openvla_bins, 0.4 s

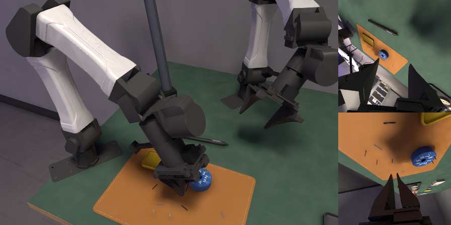R 26 173 592, 47 82 32, 51 -55 66, 12. L 225 13 695, -50 82 29, 86 50 6, 75. Camera 567, -2 -78 -62

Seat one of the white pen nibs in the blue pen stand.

106 150 112 133 143 149 40 128 128 128 128 128 128 254
